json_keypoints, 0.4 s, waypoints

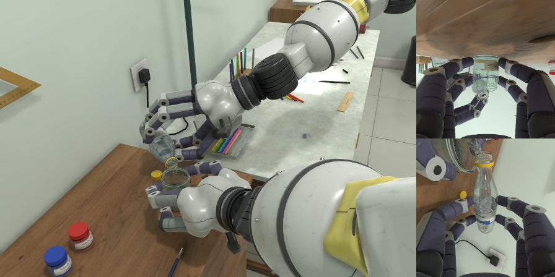R 972 318 110, 76 46 -47, 34 33 88, 52, tips 29 -39 234, 29 38 234, -29 39 234, -29 -40 234. L 865 407 48, 81 -38 -45, 42 91 0, 62, tips 29 44 234, 29 -44 234, -29 -44 234, -29 44 234. Camera 463 926 653, 42 -70 -57, -88 -47 -6
{"right": {"points": [881.6, 262.4, 165.8, 960.2, 305.7, 78.4, 984.5, 329.5, 141.5], "thumb": [29.4, -39.1, 234.3], "index": [29.5, 38.2, 233.6], "middle": [-29.5, 38.7, 233.8], "ring": [-29.5, -40.2, 234.1]}, "left": {"points": [768.0, 452.4, 101.9, 882.4, 444.2, 47.6, 847.6, 369.8, 47.8], "thumb": [29.3, 44.1, 234.3], "index": [29.5, -43.5, 234.2], "middle": [-29.5, -43.6, 233.9], "ring": [-29.5, 43.8, 234.5]}}

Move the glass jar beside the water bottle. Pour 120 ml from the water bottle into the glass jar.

{"right": {"points": [886.2, 258.5, 158.3, 957.8, 311.9, 73.1, 983.1, 326.3, 123.0], "thumb": [29.4, -31.2, 232.3], "index": [29.5, 30.3, 231.5], "middle": [-29.5, 29.2, 231.7], "ring": [-29.5, -29.3, 231.2]}, "left": {"points": [766.7, 452.5, 102.1, 877.9, 437.6, 47.9, 849.4, 376.6, 48.0], "thumb": [29.3, 38.5, 233.2], "index": [29.5, -33.8, 232.2], "middle": [-29.5, -34.8, 232.3], "ring": [-29.5, 32.9, 232.4]}}
